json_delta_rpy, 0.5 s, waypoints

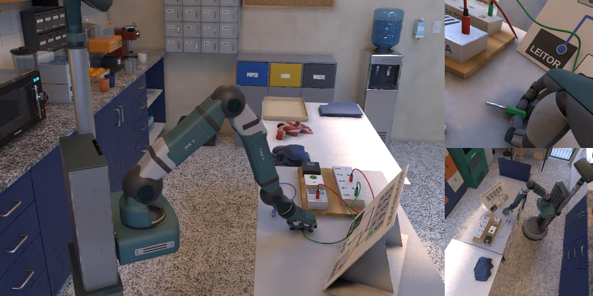R 611 -16 -4, 19 32 -93, 86 -52 0, 2, tips 17 33 105, 18 58 107, 7 43 70. Base. Camera -195 -1120 855, 38 84 -38, 91 -40 1

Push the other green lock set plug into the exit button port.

{"arm": {"position": {"x": 2.5, "y": 1.4, "z": -1.6}, "rotation": {"roll": 11.4, "pitch": -7.1, "yaw": -12.1}, "thumb": {"thumb_x": 0.4, "thumb_y": -0.8, "thumb_z": 0.8}, "index": {"index_x": -0.1, "index_y": -1.6, "index_z": -0.5}, "middle": {"middle_x": 0.0, "middle_y": 0.0, "middle_z": -0.1}}, "base": {"forward": -0.1, "left": 0.0, "turn_left": 0.0}}
